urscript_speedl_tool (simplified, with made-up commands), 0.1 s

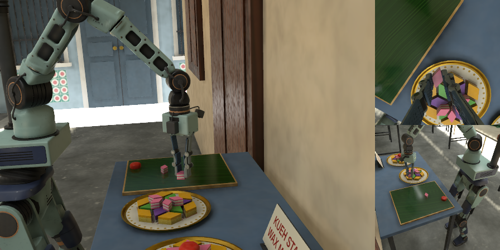R -37 431 1187, 0 100 0, 83 0 -56, 21. Base. Camera 524, -1 24 97, 100 5 0

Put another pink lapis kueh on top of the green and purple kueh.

speedl(in_tool([-0.182, 0.032, 0.007, 0.02, -0.01, -0.52]), a=5)
rq_move(217)
set_base([0.000, 0.000, 0.00])
